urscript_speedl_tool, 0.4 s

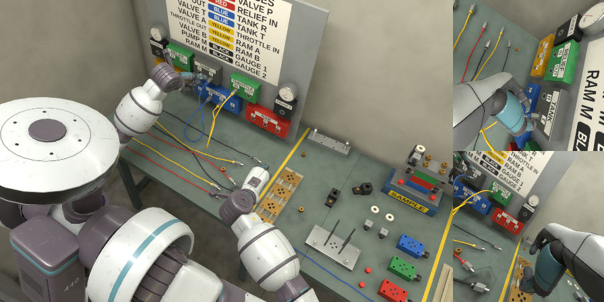R 139 1121 676, 24 90 35, 51 -43 75, 19, tips 24 31 133, 25 85 135, 9 54 92. L -95 1029 1127, 79 33 52, 51 -83 -25, 16, tips 21 -33 153, 23 -84 155, 9 -54 91. Base. Camera 2067, 1 80 59, 100 -2 0

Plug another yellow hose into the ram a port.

speedl(in_tool([0.000, 0.000, 0.000, 0.00, 0.00, 0.00]), a=5) # right
rq_move(214) # right
set_thumb([0.000, 0.000, 0.000]) # right
set_index([0.000, 0.000, 0.000]) # right
set_middle([0.000, 0.000, 0.000]) # right
speedl(in_tool([-0.009, -0.003, -0.044, -0.15, 0.49, 0.08]), a=5) # left
rq_move(222) # left
set_thumb([0.000, 0.000, 0.000]) # left
set_index([0.000, 0.002, 0.000]) # left
set_middle([0.000, 0.000, 0.002]) # left
set_base([0.000, 0.000, 0.000])
